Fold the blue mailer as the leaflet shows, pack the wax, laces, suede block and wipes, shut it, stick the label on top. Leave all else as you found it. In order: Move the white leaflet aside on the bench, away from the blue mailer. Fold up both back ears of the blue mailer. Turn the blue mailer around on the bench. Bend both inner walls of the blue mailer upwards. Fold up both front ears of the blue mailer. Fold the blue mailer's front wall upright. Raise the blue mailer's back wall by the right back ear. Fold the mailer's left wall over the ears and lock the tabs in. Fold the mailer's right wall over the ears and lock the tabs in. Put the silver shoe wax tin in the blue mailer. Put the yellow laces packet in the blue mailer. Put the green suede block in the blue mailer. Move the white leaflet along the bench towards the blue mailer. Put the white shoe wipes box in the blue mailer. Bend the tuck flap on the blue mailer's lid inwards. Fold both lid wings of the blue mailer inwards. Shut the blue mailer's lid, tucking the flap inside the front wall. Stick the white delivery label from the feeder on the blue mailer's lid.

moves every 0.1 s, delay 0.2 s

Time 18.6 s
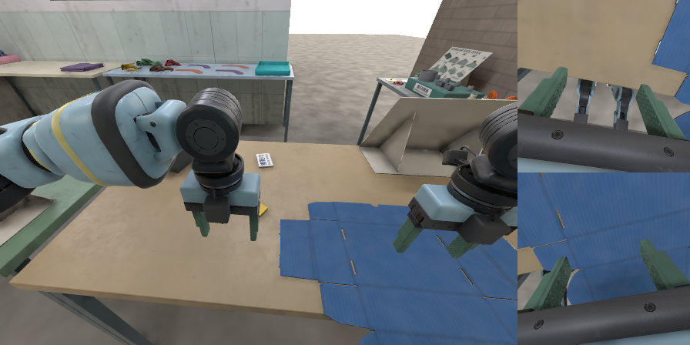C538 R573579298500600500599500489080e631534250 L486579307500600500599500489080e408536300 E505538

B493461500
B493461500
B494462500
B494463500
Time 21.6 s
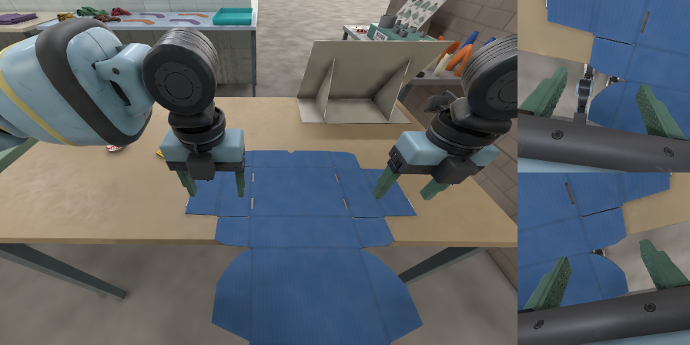C548 R567576305500600500600500497080e631531263 L480576308500600500600500497080e405533294 E500548

hold
hold
R502512499500500501500 L500512499500500499500
R505526499500499502500 L500526499500500498500
R508540498500499503500 L501541499500499497500
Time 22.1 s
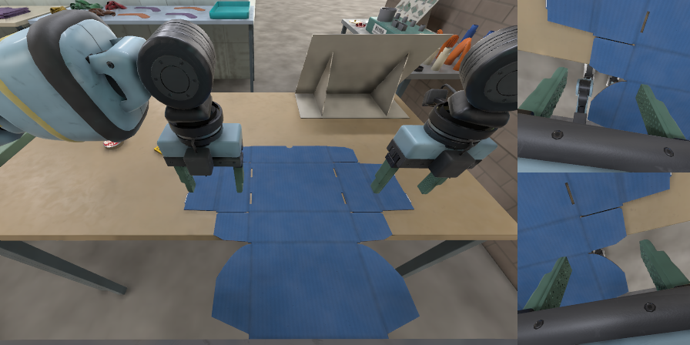C549 R567576306500600500600500497080e630531263 L479576308500600500600500498080e404532294 E500549

R509547498500499503500 L501548498500499496500
R507545498 L501546498
R504537499501500501500 L501538499e497518498
R501530499501500501500 L502531500500500499500
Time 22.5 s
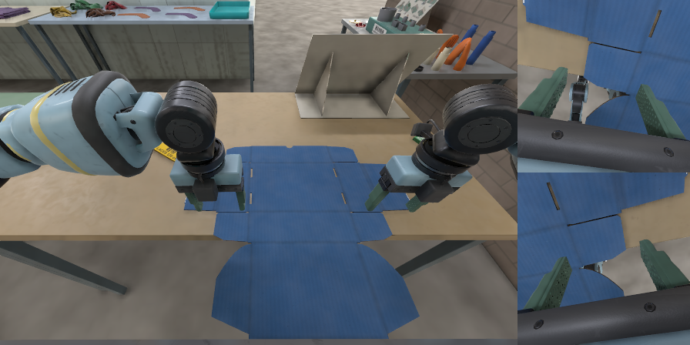C549 R570593305496600499600504498080e634538259 L479594307504600500600496499080e402542293 E500549

R499526499e499507501 L502526500
R499520500e499503502 L501520500
R499513501 L500513500
R500506500 L500506500
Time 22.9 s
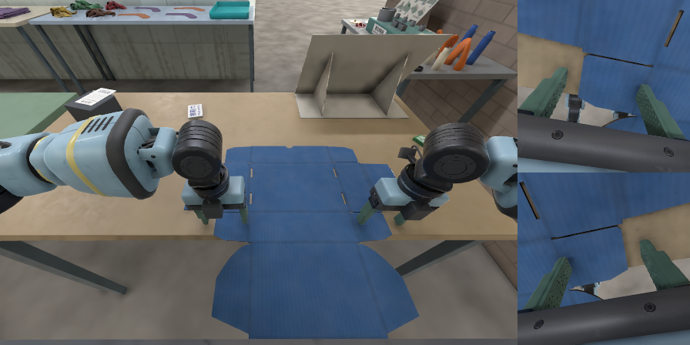C549 R570606305495600500600505499080e634543258 L480607307505600499600495498080e401550293 E500549

hold
hold
R493503500 L507502500
R488501500 L512501500
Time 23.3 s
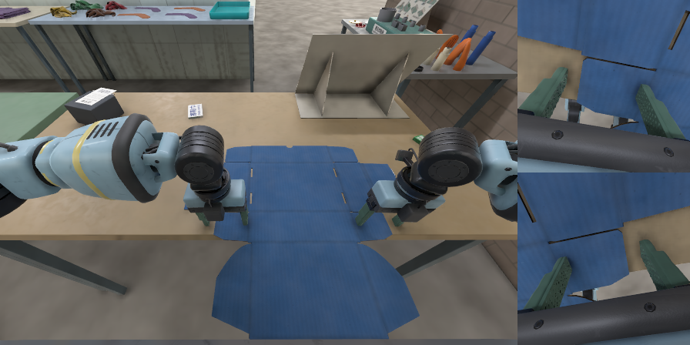C549 R570607305496600500600504498080e634543259 L480608307505600500600495498080e402551293 E500549

R485501500 L514501500
R489500500 L511500500
R493497500500500501500 L507497499500500499500
R496494500500500499500 L505494499500500501500
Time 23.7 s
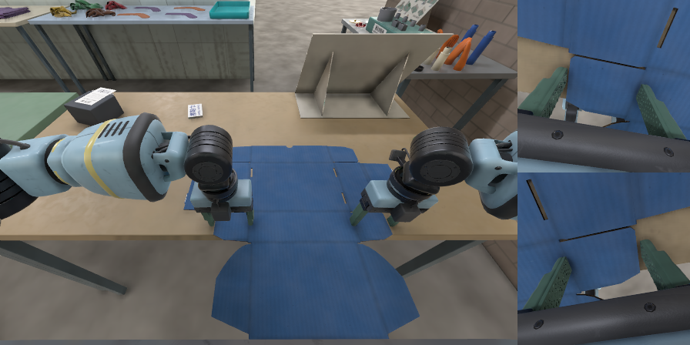C549 R566607305497600500600503498081e632543262 L484608307504600500600496499081e405551294 E500549

R495490500500500496500 L505490500500500505500
R494489500500499492500 L506489500500500508500
R492489500500499489500 L508489499500501511500
R491489500500500488500 L509489499500501512500
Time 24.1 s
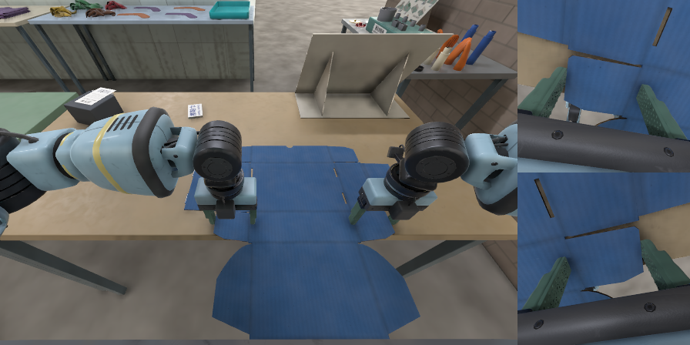C549 R566604305503600500600497498082e631542264 L484605307497600500600503499082e409549296 E500549

R490490500500500489500 L510490499501501511500
R491493500500500492500 L509492500501500508500e523488505
R497496500500499503500 L503497500500500497500
R504501500500499514500 L496501500500500485500
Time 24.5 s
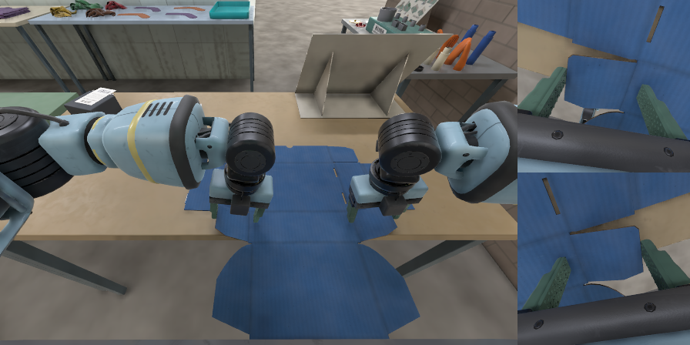C549 R564600305522598500598478498082e623539273 L486601307478598501598522499082e420544299 E500549

R509510500500500521500 L491510500500500479500
R509516500500500521500 L491515500500500479500
R503512500500500517500 L498512500500500483500
R495504501501500512500 L506504500500500488500
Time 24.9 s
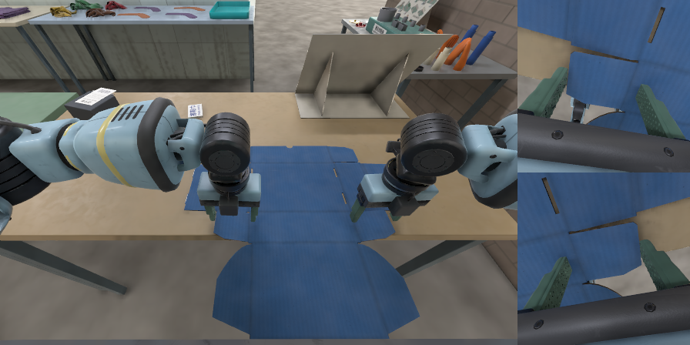C549 R566602305502600500600498499080e629540267 L484603307498600500600502499080e412546297 E500549

R492494501501500510500 L508494500500500490500
R489486500500500510500 L510485500500501490500
R486479500500500510500e501493497 L514479500500501490500
R482477500500499509489e499492501 L518477499500501491489
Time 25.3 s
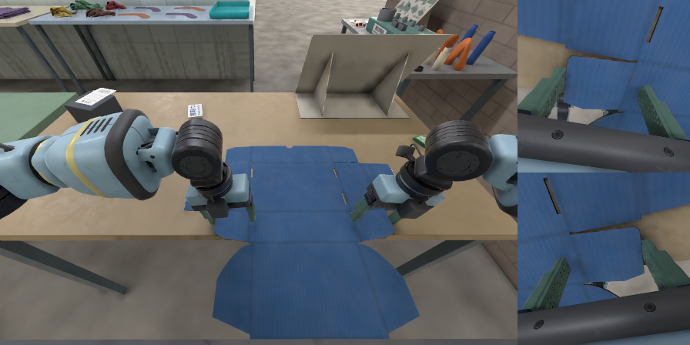C549 R565603305485599500599515498083e634543258 L485604307515599500599485499083e402551293 E500549

R478479500500499508500e497494505 L522479499500501492500
R477483500500500506484e496496508 L523482500499500494478
R476485500 L525484500e516493508
R474489500500500502483 L526489499500500498483e522491509
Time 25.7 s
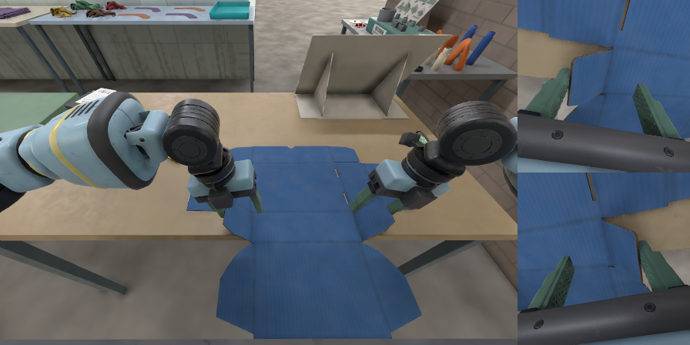C549 R559593305476597500597524499066e634540258 L491595307524597500597476499066e402549293 E500549

R473497500500500503500 L526498500501500497500
R475508500500500504486 L525508500500500496486
R477514500500500506500 L523514500500500494500
R481518500500500507496 L520518500500500493495
